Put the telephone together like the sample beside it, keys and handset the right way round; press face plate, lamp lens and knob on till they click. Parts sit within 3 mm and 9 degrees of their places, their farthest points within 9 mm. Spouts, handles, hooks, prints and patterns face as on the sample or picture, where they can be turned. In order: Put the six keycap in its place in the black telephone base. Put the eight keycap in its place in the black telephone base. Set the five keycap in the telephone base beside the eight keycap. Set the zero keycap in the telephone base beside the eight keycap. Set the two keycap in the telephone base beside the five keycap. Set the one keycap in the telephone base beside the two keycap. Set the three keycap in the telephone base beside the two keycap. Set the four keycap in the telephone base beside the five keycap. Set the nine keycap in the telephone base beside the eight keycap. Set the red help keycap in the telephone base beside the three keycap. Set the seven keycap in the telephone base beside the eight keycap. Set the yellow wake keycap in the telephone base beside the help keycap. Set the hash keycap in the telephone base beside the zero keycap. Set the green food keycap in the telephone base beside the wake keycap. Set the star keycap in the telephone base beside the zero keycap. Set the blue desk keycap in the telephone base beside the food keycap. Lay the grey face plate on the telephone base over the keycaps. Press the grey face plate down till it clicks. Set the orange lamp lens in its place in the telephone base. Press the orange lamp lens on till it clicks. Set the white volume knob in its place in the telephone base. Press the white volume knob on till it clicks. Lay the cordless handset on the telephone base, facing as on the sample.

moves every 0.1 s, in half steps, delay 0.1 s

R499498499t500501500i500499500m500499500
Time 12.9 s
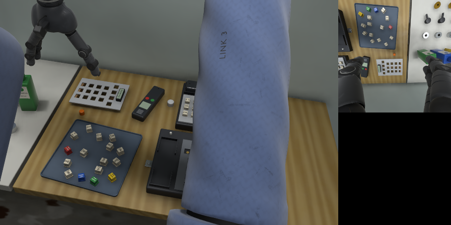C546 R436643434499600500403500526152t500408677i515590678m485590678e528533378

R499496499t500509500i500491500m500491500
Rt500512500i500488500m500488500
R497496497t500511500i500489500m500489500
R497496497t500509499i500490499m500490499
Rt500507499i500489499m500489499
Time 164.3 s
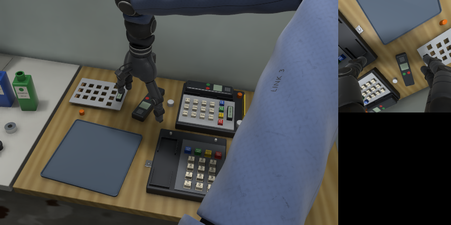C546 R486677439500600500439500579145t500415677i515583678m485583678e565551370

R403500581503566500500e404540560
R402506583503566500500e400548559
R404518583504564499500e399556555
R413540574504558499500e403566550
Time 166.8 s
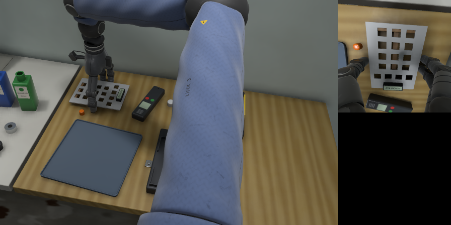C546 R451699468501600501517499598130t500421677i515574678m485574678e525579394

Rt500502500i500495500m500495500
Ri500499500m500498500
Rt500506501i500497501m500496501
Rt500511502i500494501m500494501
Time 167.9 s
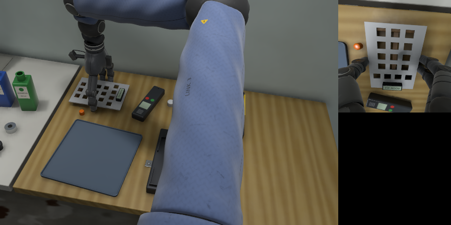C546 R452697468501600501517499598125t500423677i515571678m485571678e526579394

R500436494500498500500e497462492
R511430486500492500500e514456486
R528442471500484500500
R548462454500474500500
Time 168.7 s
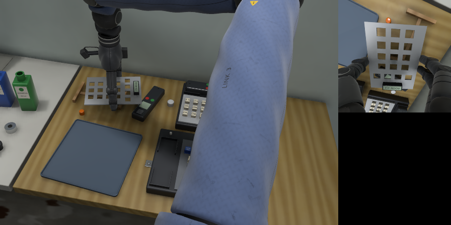C546 R467682453500600502487498599125t500423677i515571678m485571678e544563385

R573496426497460500500
R573498429497458500500e579480454
R573498429497458500500e573478451
R573496426499460499500e573482449
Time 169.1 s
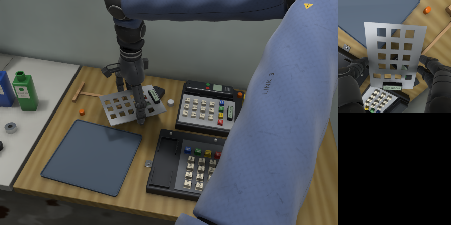C546 R484682438500600502457498590125t500423677i515571678m485571678e563558375

R574496427499460499500e575486447
R573496429499460499500e572488444
R573496429497460500500e570486440
R572496427497460500500
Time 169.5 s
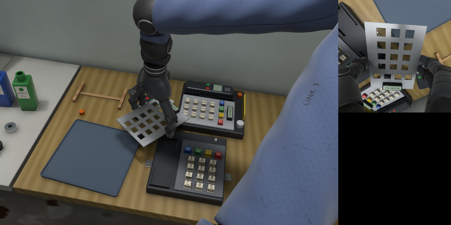C546 R500682422499600502431498573125t500423677i515571678m485571678e579553362

R573496429499460499500
R573498429499460499500
R573496429499458499500e564496429
R572496430499460499500e562494426
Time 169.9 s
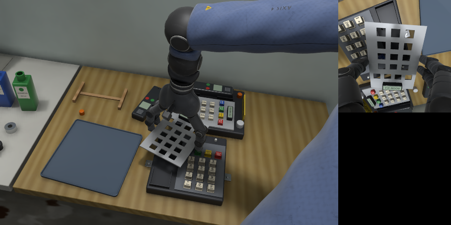C546 R517682407499600502412498548125t500423677i515571678m485571678e595552347

R569500430499462499500e562504426
R558514442499468499500e550514443
R543528456499474499500
R525526474499484499500
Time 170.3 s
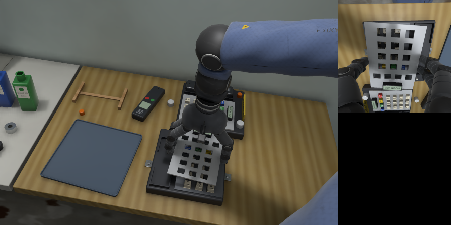C546 R531684393498600501403498523125t500423677i515571678m485571678e608552332

R511518489e520534494
R501508496
R497502497499500499500
hold
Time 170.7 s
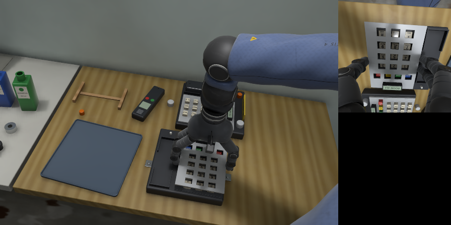C546 R534688391499600500402499518125t500423677i515571678m485571678e612557330

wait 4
R497496500
hold
R497496500
hold
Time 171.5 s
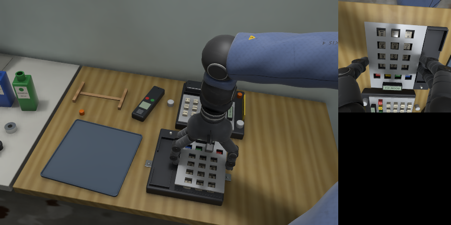C546 R534688391499600500402499518125t500423677i515571678m485571678e612557330

hold
R497500500503498500500
R499504501504498499500
R500506500
R497506500
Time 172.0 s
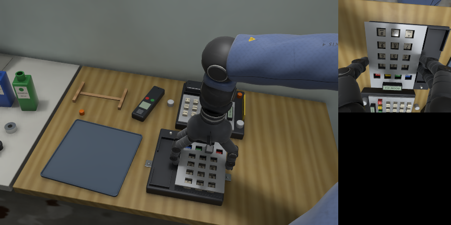C546 R534689391500600502402499517125t500423677i515571678m485571678e612557330

R496506499
R497506497
R497506497
R499504499
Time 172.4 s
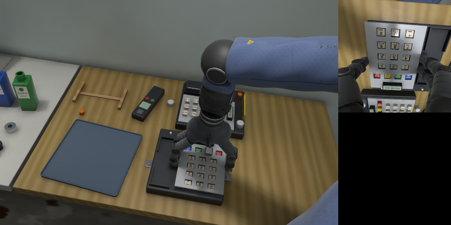C546 R534691391500600502402499517125t500423677i515571678m485571678e612558331

R499502499
R499502499t500509501i500493501m500493501
Rt500503500i500498500m500497500
Rt500499500i500501500m500501500
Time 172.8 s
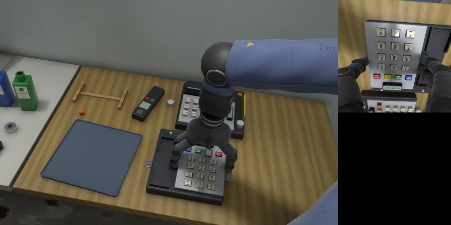C546 R534692391500600502402499517125t500423677i515571678m485571678e612559331

Rt500498500i500502500m500502500
Rt500497500i500503500m500504500
Rt500496500i500504500m500504500
Rt500498500i500505500m500506500
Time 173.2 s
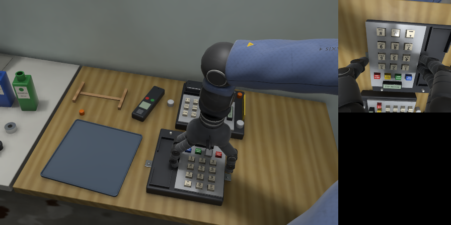C546 R534692391500600502402499517131t500420676i515574678m485574678e612559331

Rt500500501m500504500
Rt500502500
hold
Ri500501500
R496494499
R496488499
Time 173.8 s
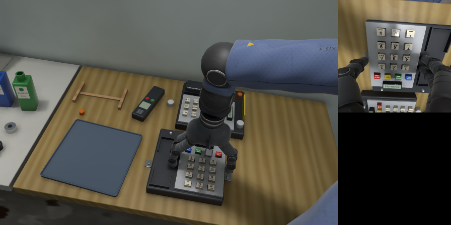C546 R534692391500600502402499517136t500420677i515578678m485578678e612559331

R499480499499500499500
R500476497496500499500t500504500i500496500m500495500
R500484497496500499500t500512500i500488500m500487500
R499492499i500488500
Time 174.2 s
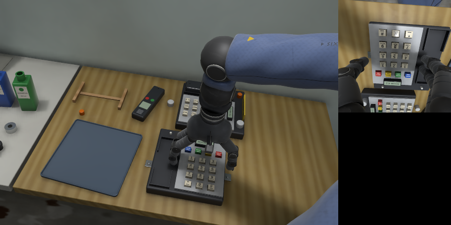C546 R534688391500600500402500517132t500422677i515577678m485576678e612557331

R499496499t500509500i500488500m500488500
Rt500505500i500495500m500494500
Rt500504500i500495500m500494500
Rt500505500i500495500
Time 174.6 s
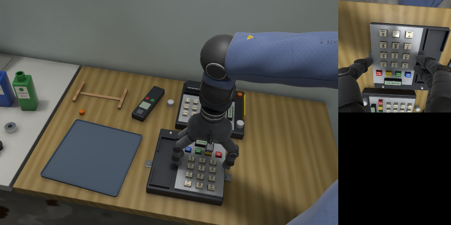C546 R534688391500600500402500517108t500433677i515564678m485563678e611557331

Rt500497500i500498500
Rt500501500i500494500m500494500
Rt500503500i500498500m500499500
Ri500497500m500497500
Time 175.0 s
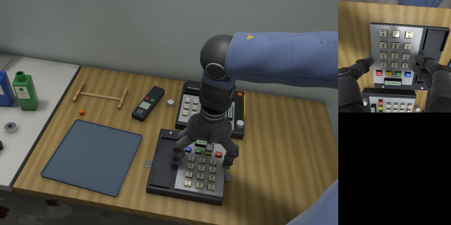C546 R534688391500600500402500517102t500434677i515560678m485558678e611557331

Rt500503500i500501500m500502500
R499498499t500502500
R499500499t500501500
hold
R497500500
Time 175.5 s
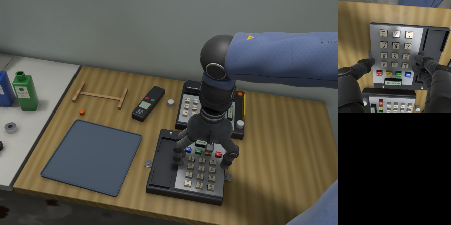C546 R534688391500600500402500517098t500439677i515559678m485559678e612557331

R497502500
R497504497
R497506497
R499508499e500504503
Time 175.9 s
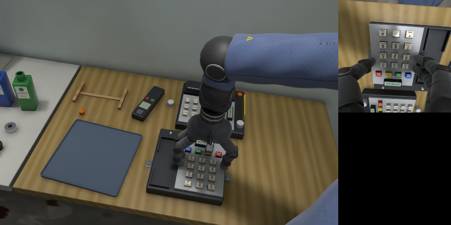C546 R534689391500600500402500517098t500439677i515559678m485559678e611558332

R499512499
R499516499
R499520499
R499526499m500501501
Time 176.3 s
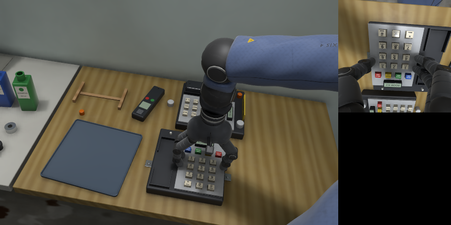C546 R534690391499600500401499517098t500438676i515559677m485559677e612558331

R499530499
R499530499i500501502
Rt500502501m500502502
hold
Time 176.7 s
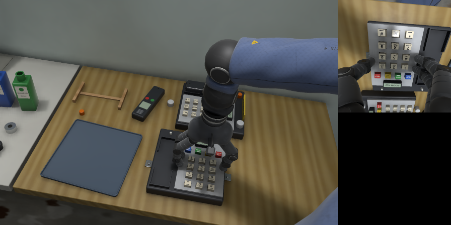C546 R534691391497600501401497517098t500438676i515559677m485558677e613559330

Ri500502502
R500528497t500503501m500503502
R500522497
R499512499i500502502m500503502
R499504499i500502502m500503502
R496498499
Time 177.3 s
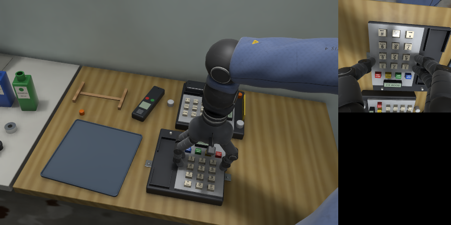C546 R534690391497600500401497517098t500439677i515559678m485559678e613559330

R496490499
R496484499t500504500i500500499m500500499
R496478499t500516499i500489499m500488499
R492476500t500529496i500478498m500477498e490482501
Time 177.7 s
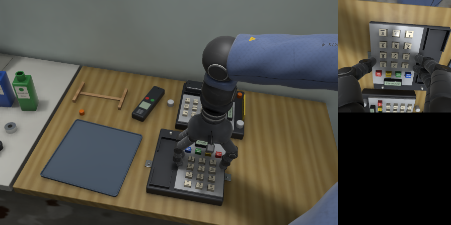C546 R534689391499600500401499517098t500441677i515561680m485561680e612558331

R475472512499498499500t500501499i500499499m500499499
R455466526500496500500t500500501i500497499m500498499
R430476543500494500500t500502502i500494500m500495500
R408490553500492500500t500511500i500488500m500488500e428486578
